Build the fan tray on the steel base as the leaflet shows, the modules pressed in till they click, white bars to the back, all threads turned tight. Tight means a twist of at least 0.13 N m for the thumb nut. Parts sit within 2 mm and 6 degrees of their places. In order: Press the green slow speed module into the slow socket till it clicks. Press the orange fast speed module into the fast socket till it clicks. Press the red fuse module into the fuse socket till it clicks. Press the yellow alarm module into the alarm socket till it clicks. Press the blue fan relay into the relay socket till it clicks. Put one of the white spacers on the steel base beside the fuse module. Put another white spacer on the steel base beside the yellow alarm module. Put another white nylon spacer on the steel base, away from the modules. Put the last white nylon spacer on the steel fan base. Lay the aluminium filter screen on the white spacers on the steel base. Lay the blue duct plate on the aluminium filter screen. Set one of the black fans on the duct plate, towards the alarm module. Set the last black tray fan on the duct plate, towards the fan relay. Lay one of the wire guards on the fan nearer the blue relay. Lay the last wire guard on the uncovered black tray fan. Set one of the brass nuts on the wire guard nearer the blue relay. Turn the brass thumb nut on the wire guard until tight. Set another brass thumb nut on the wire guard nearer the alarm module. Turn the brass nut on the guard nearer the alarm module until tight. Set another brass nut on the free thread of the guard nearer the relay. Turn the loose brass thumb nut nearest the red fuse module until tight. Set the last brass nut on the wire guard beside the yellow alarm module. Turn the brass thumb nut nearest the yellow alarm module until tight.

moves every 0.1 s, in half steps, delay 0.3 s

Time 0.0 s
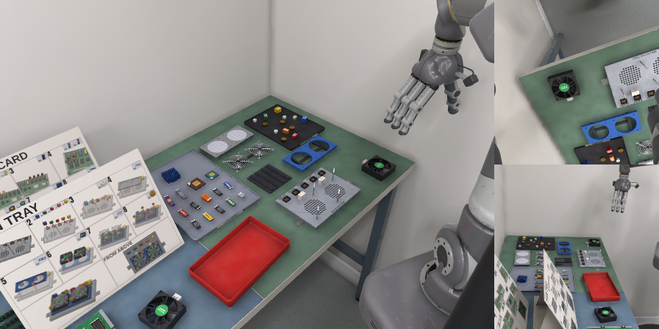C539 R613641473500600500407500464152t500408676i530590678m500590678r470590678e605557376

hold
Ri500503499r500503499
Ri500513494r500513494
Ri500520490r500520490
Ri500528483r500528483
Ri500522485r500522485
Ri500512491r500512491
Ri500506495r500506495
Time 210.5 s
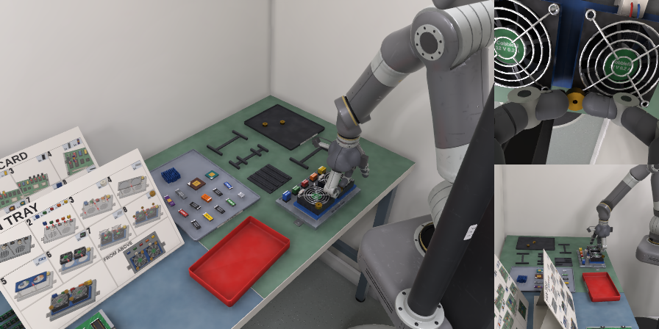C539 R564705471500600500563500578011t500481657i530608670m500515659r470608669e581561408

R500500500500576500500t500520488i500494503
R500500500500590500500i500494503r500499500
R500500500500596500500
R498500499500596500500r500499500e454516476
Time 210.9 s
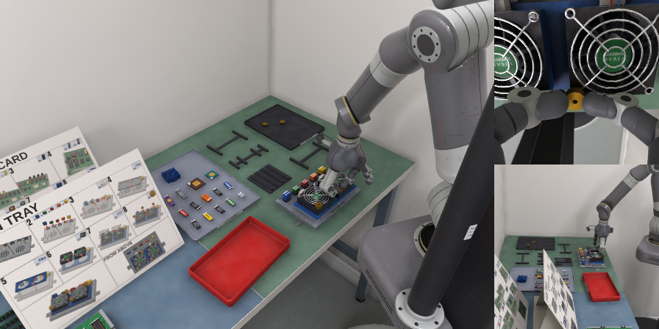C539 R565705471500600500578500562011t500481657i530600674m500515660r470601674e580562407

R500500500500596500500r500497501
R500500500500596500500
R500500500500596500500r500496501
R500500500500596500500
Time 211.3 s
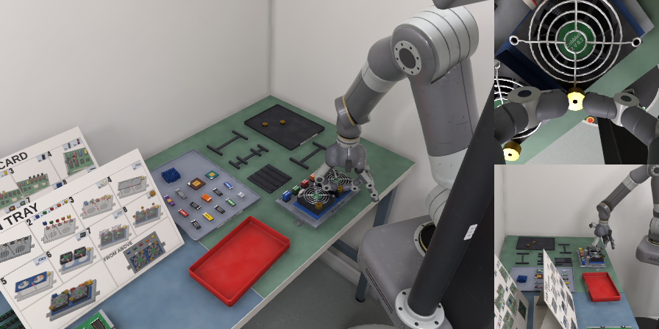C539 R564705471500600500599500486011t500481658i530595676m500515660r470599675e572564403

R498502499500596500500
R498502499500594500500
R500500500500578500500
R500500500500556500500
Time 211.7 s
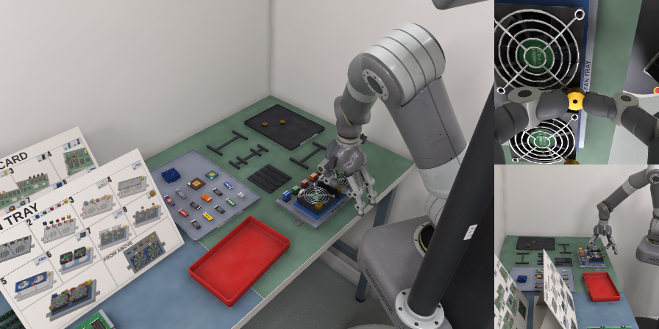C539 R564705470500600500562500422011t500481658i530595676m500515660r470594676e559570397

R500502500500538500500
R500502500500526500500
R500502500500518500500
R500502500500512500500
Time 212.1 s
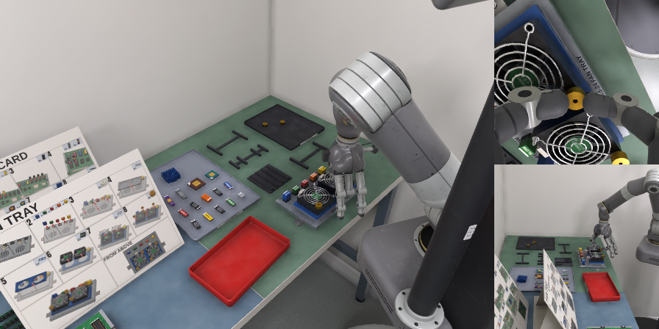C539 R564705470500600500514500401011t500481658i530595676m500516660r470594676e547579391

hold
hold
R500500500t500515491m500474483
R502500501t500505497m500490495
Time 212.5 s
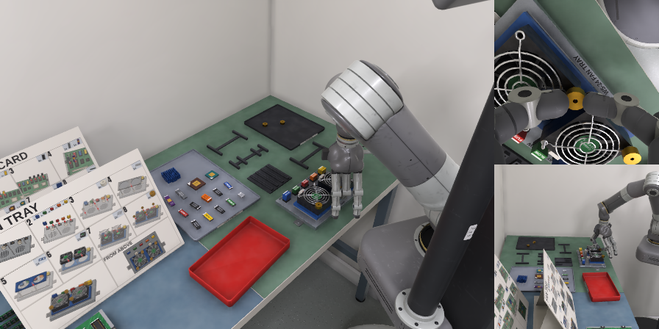C539 R564705470500600500502500400011t500481658i530595676m500516660r470594676e544582390

Rt500499500m500501500
Rt500498500m500502500
Rt500496500m500503500
R501500498500494500500t500495500m500503500
R501500498500456500500t500495500i500515492m500504499r500514493
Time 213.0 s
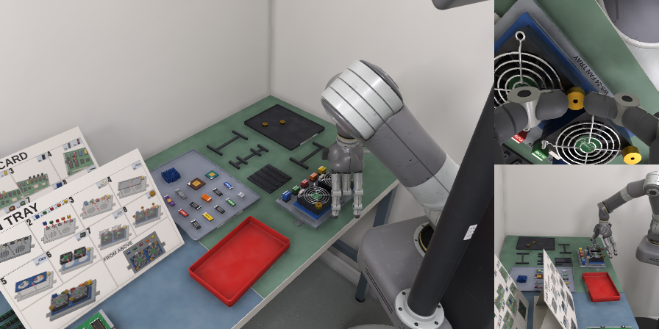C539 R564705470500600500502500400014t500480658i530595676m500517661r470594676e544582390

R502500501498414499500t500498500i500519489r500517491e562448527
R504500502498398499500i500519489r500521488
R501498503500396500500t500501500i500515489r500515490
R500500500500396500500i500511491r500512491
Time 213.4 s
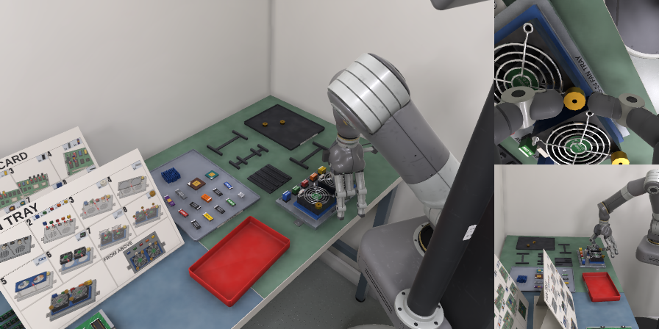C539 R564705470500600500517500401021t500476658i530598675m500520661r470597675e547579391

R502500501500398500500i500505496m500499500r500508493
R502500501500398500500i500503497
R500500500500396500500i500505496r500503497
R500500500500396500500i500505496
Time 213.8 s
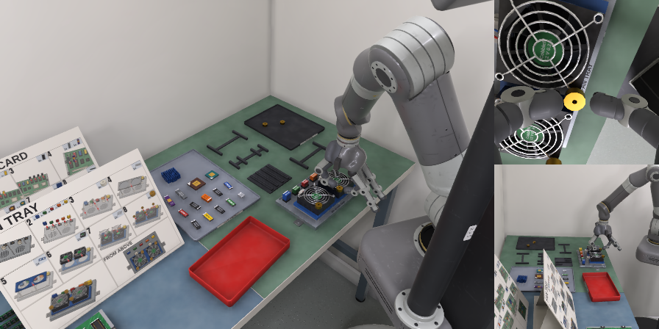C539 R565705470500600500583500444023t500476657i530618663m500522660r470619662e563568398

R499498502500398500500i500508493
R499498502500398500500i500504496r500501500
R500500500500404500500t500504500m500496500
R500502500500442500500t500505500m500495500
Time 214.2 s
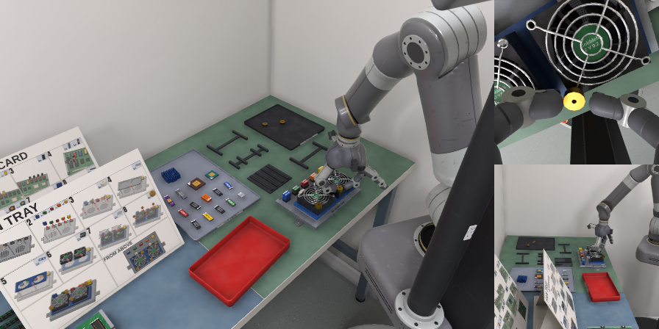C539 R565705471500600500595500532022t500476657i530622660m500521660r470624657e576563405

R500502500498482499500
Rt500499500m500495500
Rt500499500m500499500
Rt500507497i500497503m500488494r500498502
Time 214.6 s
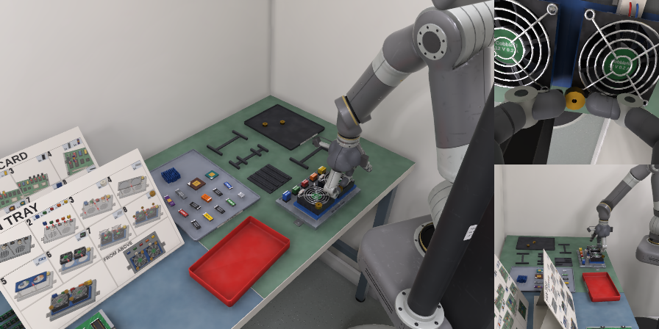C539 R565705471500600500563500578016t500479658i530624657m500518660r470625657e582561408

Rt500515491i500493506m500478485r500494505
Rt500521488i500493506m500471479r500491508
Rt500519488i500492506r500492507
Rt500521488i500492506m500470479r500492506
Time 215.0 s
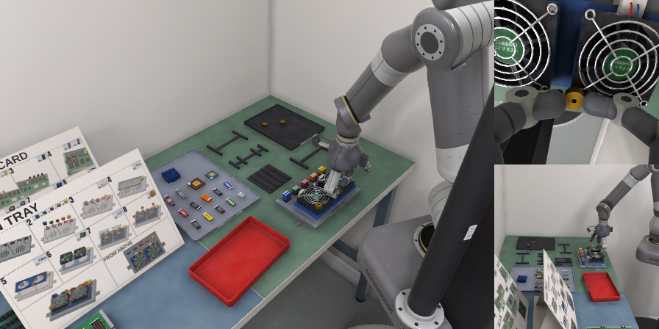C539 R565705471500600500563500578012t500479657i530623658m500515659r470624658e582561408

Ri500492506r500492506
Ri500492505
Ri500492505m500469478r500498501
R502502501500506500500i500492505
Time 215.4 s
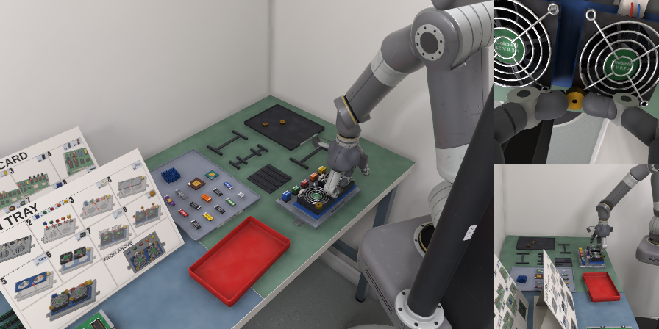C539 R564705471500600500563500578011t500480657i530613666m500515659r470612667e582561408

R502502501500532500500i500492505
R502502501500558500500i500493503r500497502
R502502501502572501500i500496502r500495503e477506487
R502502501502574501500i500497501
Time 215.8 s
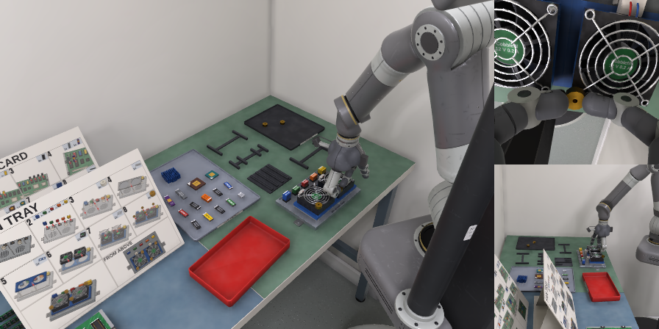C539 R564705471500600500564500577011t500481657i530605671m500515660r470608670e582561408

R502502501500566500500i500496501r500498501
R502502501500554500500i500497501r500498501
R502504501500542500500
R502504501500530500500
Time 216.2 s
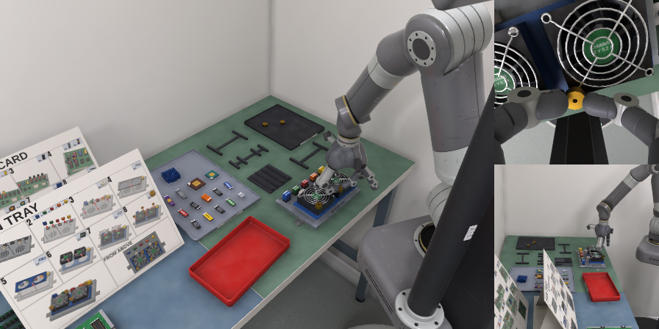C539 R565705471500600500594500533012t500480658i530598675m500516660r470603673e578562406

R502504501500520500500i500499501r500498501
R501504503500516500500
hold
R501504503
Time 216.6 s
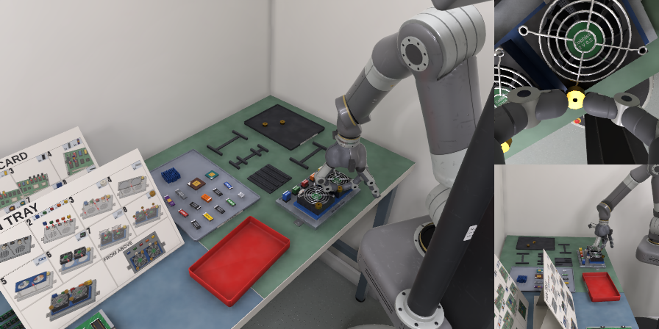C539 R565705470500600500600500509012t500480658i530595676m500516660r470602673e575563404

Rr500498501
hold
Rt500516491m500475484r500499500
R501502503t500506497m500490495r500501500
Rt500499500m500500501
R501502503t500498500m500502500
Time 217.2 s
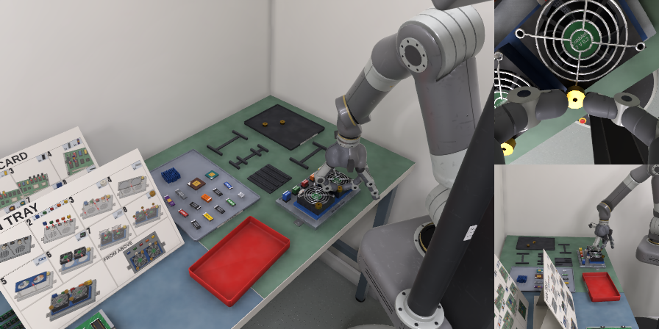C539 R565705470500600500600500503012t500480658i530594677m500516660r470600675e575563403

Rt500496500m500503500
Rt500496500m500504500
R501496503t500496500i500502499m500505500r500501499
R499476506500496500500t500497500i500516491r500509494
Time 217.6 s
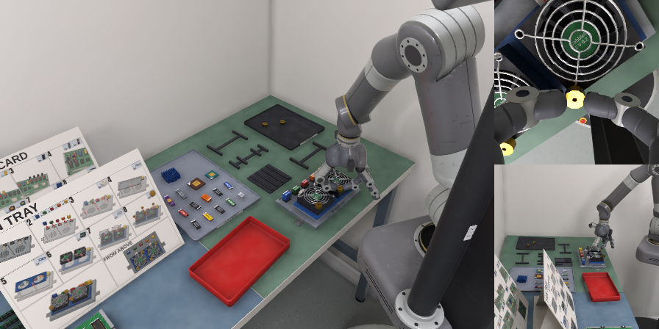C539 R565704470500600500600500503014t500479658i530594677m500516660r470601674e575563403

R493456514500486500500t500499500i500519489r500511493
R482450538498464499500i500519488r500514491
R472454564499444497500t500501500i500515489r500513490
R467458580499432497500i500512491r500510492
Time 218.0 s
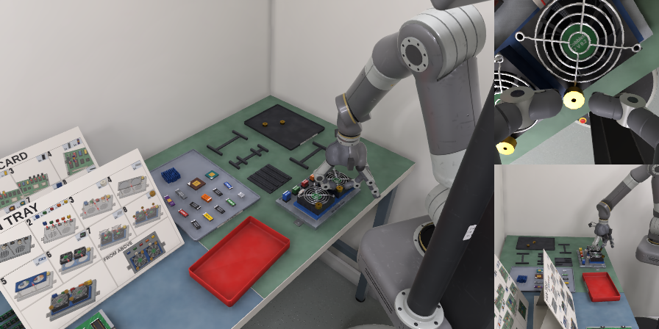C539 R565702471500600500600500503023t500475658i530598675m500521660r470603673e576563403

R466460581501428498500r500508493
R471464577500434500500i500504497r500506495
R472468569500440500500i500501499
R477476553500454500500
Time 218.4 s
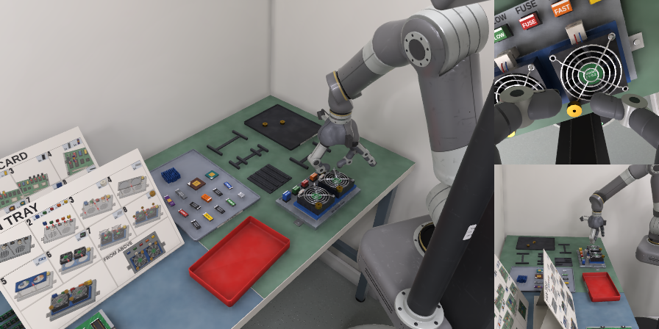C539 R560693482501600500594499535024t500475658i530618662m500522660r470617664e576563407

R486482535502468501500
R492490516502484501500i500502498
R498496504
hold
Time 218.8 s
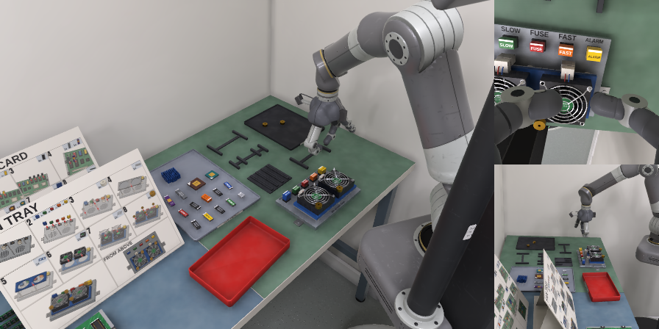C539 R553685499502600500564499577024t500475658i530623658m500522660r470625657e572566416

R500500500
R500500500500500500500 B501500500
B510500500
B524500500
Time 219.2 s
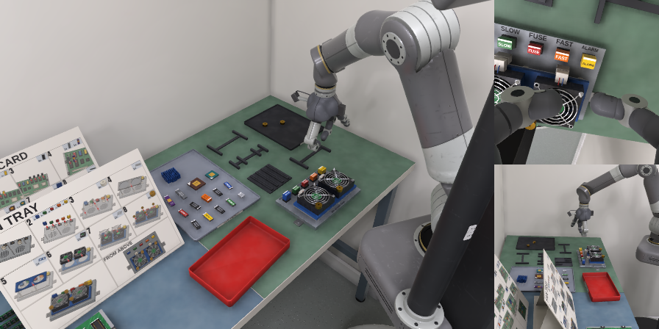C539 R552683501502600501558498582024t500475658i530623659m500522660r470625657e572566417

B537500500
B540500500
B534500500
B519500500
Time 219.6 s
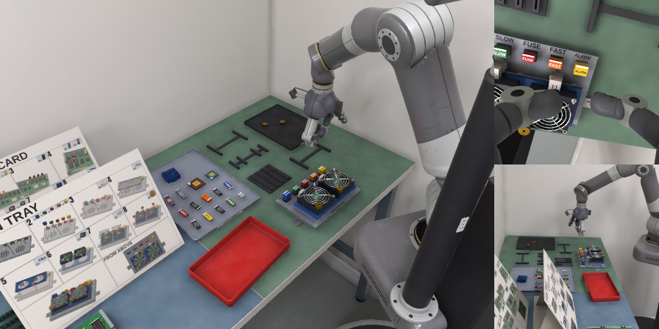C539 R551683505501600502558498582024t500475658i530623659m500522660r470625657e571566421

hold
hold
hold
hold
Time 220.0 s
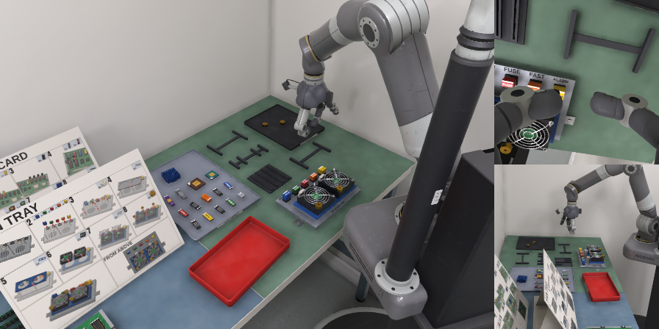C539 R547684520502600501558499582024t500475658i530623659m500522660r470625657e566567435

hold
hold
R495508520500484500500
R489516541500466500500
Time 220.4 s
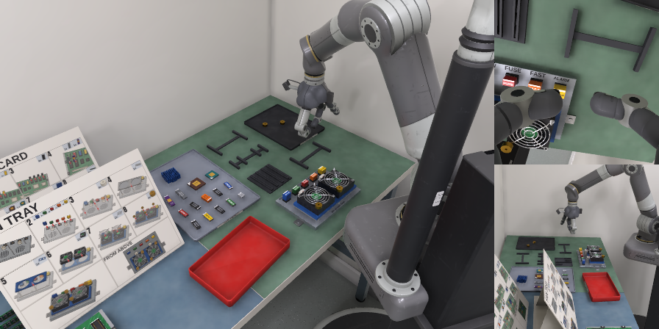C539 R547683520502600501558498582024t500475658i530623659m500522660r470625657e567567435

R484522563501450498500
R480524575503438499500
R478526585502430501500
R476528588502426501500
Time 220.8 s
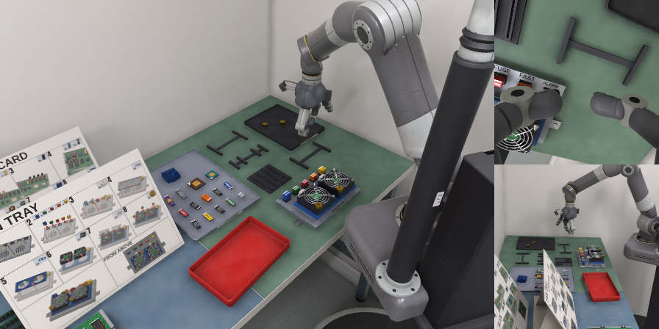C539 R545686526502600501542498591024t500475658i530623659m500522660r470625657e564569439

R475528590502424501500
R475526590504424502500
R477526591504426502500
R477528591504426502500
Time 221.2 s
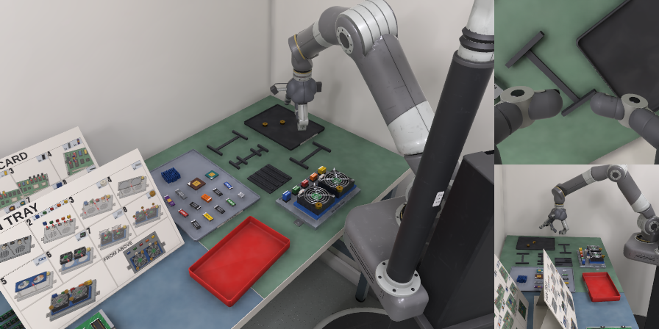C539 R540692544501600502488498599024t500475658i530623659m500522660r470625657e560577455

R475532590503424504500e506564576
R476532588503426504500
R478534585503432504500
R482536576504438502500
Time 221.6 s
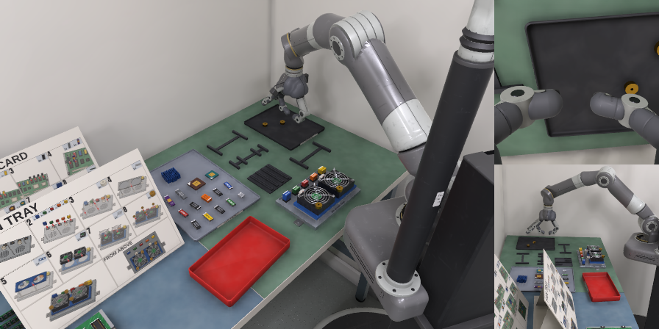C539 R535698565499600503435497576024t500475658i530623659m500522660r470625657e560589472

R487538556504454502500
R491534533503474504500
R495518515501488503500
R498504504502496501500
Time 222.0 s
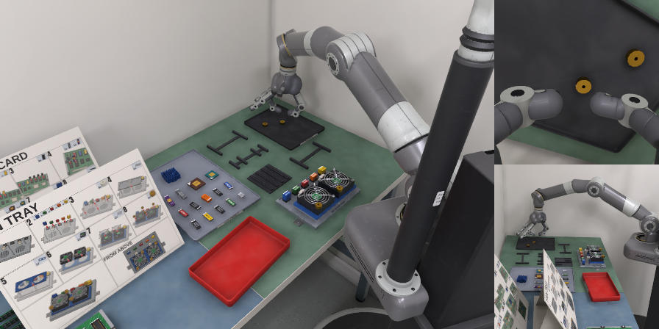C539 R530706582496600502407496535024t500475658i530623659m500522660r470625657e563607489

R500500500
hold
R500502500
R499514502500498500500
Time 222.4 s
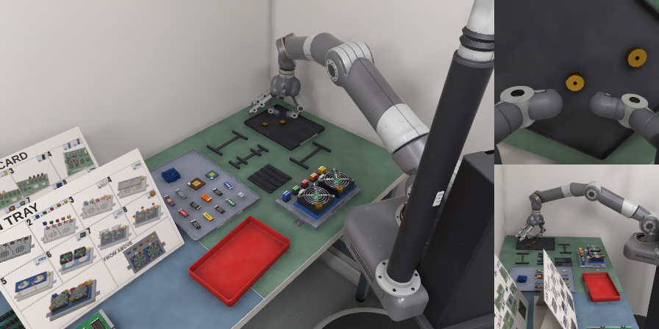C539 R529710585495600502404494527024t500475658i530623659m500522660r470625657e564614493

R499528502500494500500
R501534503
R500528500t500504500i500502498m500496500
R499518497t500505500m500495500
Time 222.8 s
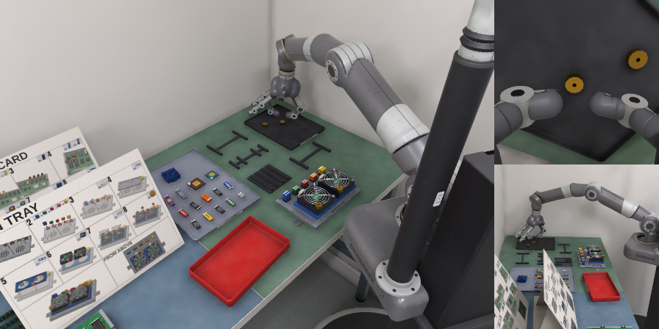C539 R529712585495600503404494526024t500475658i530623659m500522660r470625657e564615493

R498510499m500495500
R500504500t500504500m500495500
Rm500495500
Rt500498500m500499500
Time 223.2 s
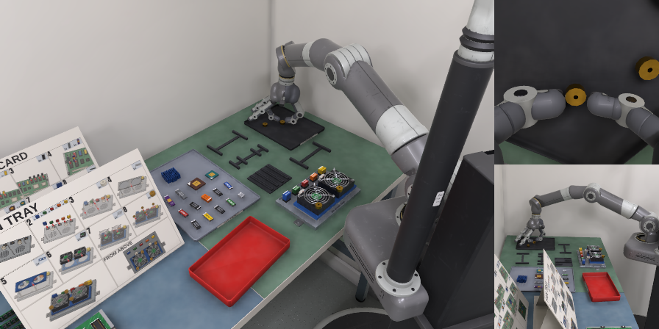C539 R529717585495600503403494525017t500479658i530622659m500519660r470625657e563617495

Rt500500499i500502498m500497498
Rt500501498i500499501m500496497r500496503
Ri500497503r500494505
Rt500503499i500496503m500495498r500493506
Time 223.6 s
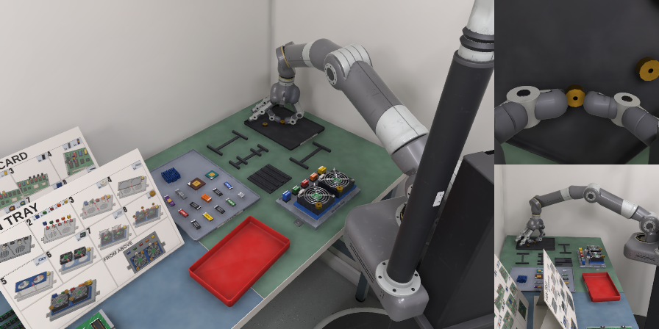C539 R529717585495600503403494525013t500479658i530622659m500516661r470625657e563618495

R500498500t500504499i500495504m500494498r500492506
R500492500i500494505r500492506
R500484500t500505498i500492506m500493497r500492506
R500472496500498500500t500506498m500492496r500492505
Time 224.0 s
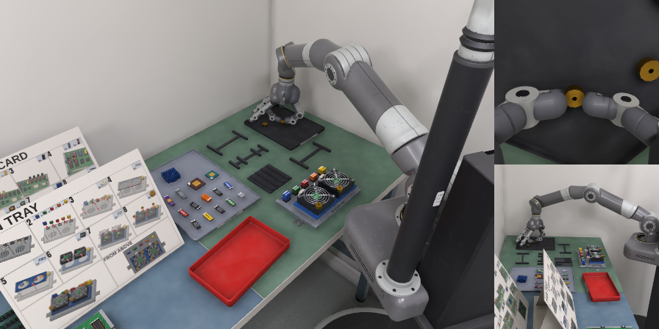C539 R529718585495600503403494525012t500479657i530618663m500515660r470618662e563618495

R501464487500496500500r500492505
R504458473500492500500r500493504
R509456458500486500500i500501499r500493504
R511460439498482499500
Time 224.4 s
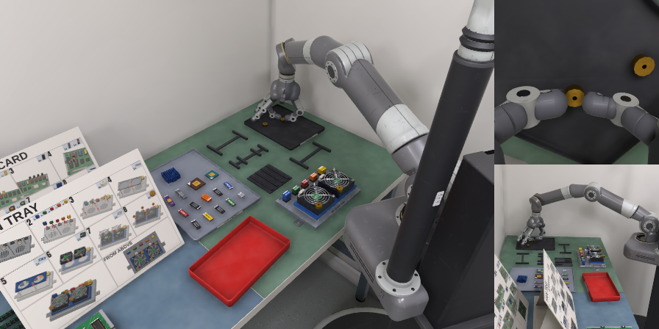C539 R529713585495600503403494524012t500480658i530608670m500515660r470608670e564616494

R513464425498478499500r500495502
R516468415500474500500e513420440
R516470408499472497500r500497501e516424437
R515474403499470497500t500505497i500504497r500496502e524430439
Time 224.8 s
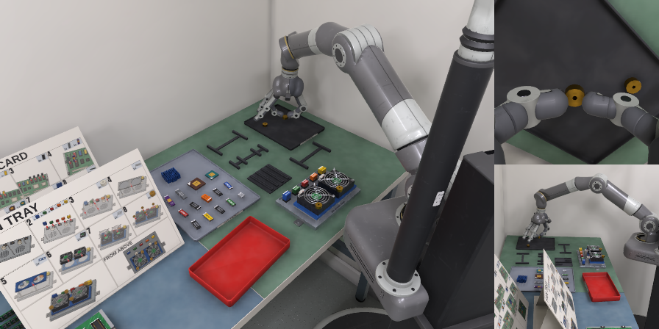C539 R531704573494600502401494512012t500480658i530604673m500515660r470601674e566602487

R516478404498470499500e527436438
R518480400498470499500
R516482399498470499500
R515486401496470498500
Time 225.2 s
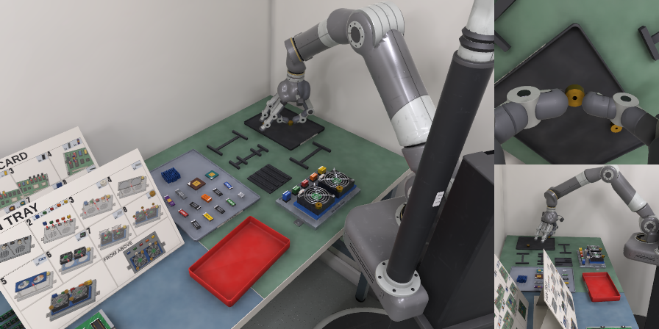C539 R534698553494600502401494489012t500480658i530603674m500515660r470596676e570584473

R515488401496470498500
R517490402498470499500
R518492400498470499500
R516494399498470499500
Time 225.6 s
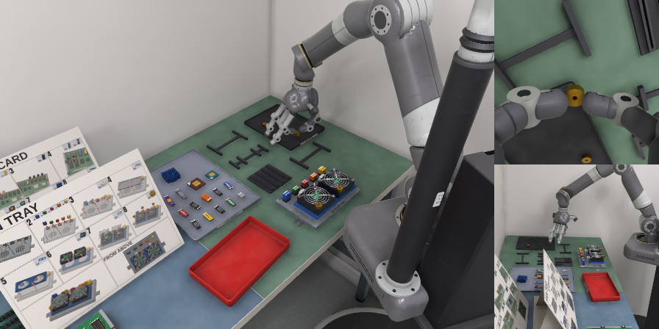C539 R538695530494600500406495466012t500480658i530602674m500515660r470594677e577572458

R515496401498470499500
R517498402498470499500
R515500401498470499500
R515504407498472499500
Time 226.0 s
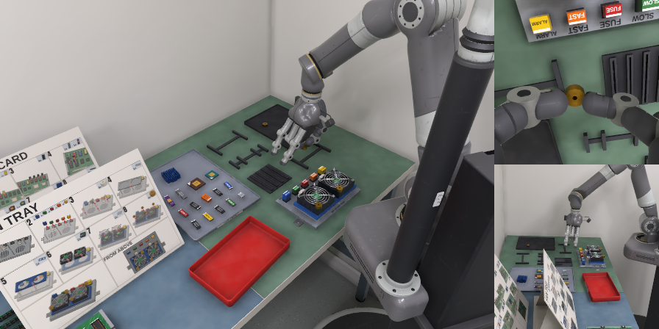C539 R542693508495600499416495445012t500480658i530601674m500515660r470594677e585563444

R513508416498474499500
R510514436498480499500
R506518459498488499500
R502512481
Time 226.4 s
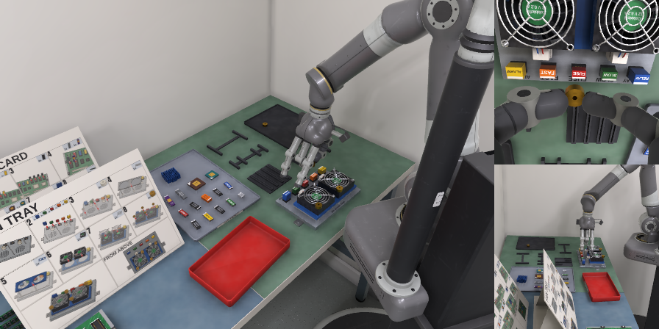C539 R545694486495600498431495428012t500480658i530601674m500515660r470594677e592559431

hold
hold
hold
R502510501
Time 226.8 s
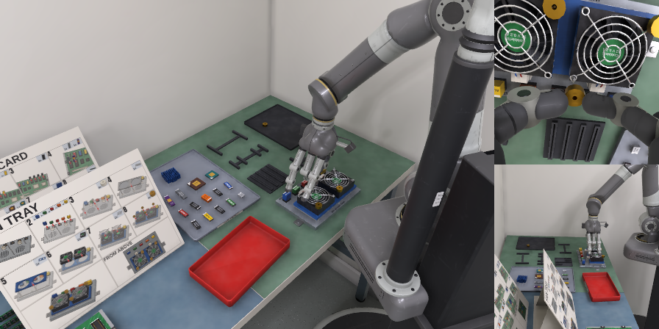C539 R546696478496600497437495422012t500480658i530601674m500515660r470594677e594558426

R502518501
R502518501
R500514500
R500510500
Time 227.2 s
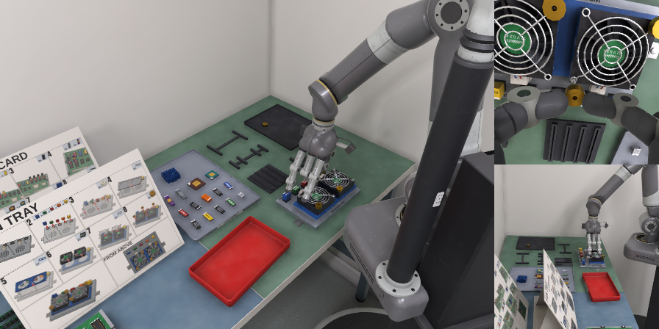C539 R547697478496600497437495423012t500480658i530601674m500515660r470594677e594558427

R500508500
R500506500
R500506500
R500506500
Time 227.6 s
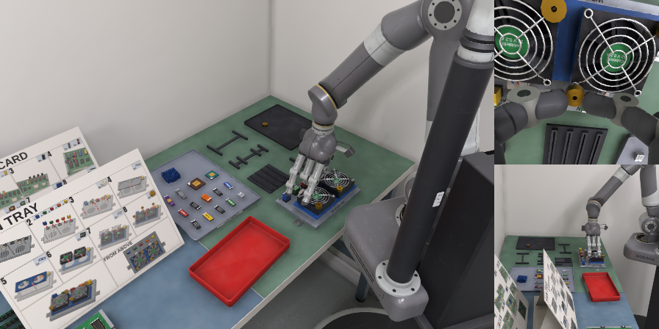C539 R547701478496600497437495423012t500480658i530601674m500515660r470594677e592559430

R500506500
R500504500
hold
hold
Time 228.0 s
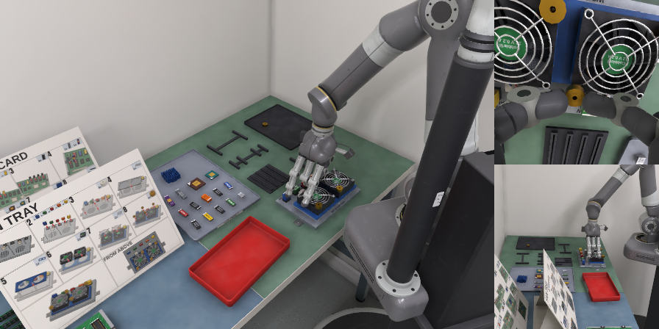C539 R547702478496600497437495423012t500480658i530601674m500515660r470594677e591559431

Rt500503498i500503498m500496498
R502498501t500501500i500501500m500499500
Rt500498500m500502500
Rt500497500m500503500
R500500500t500495500m500504500
R497502501i500510494m500505500r500513493
R488506507504498495500t500498500i500516489r500517491
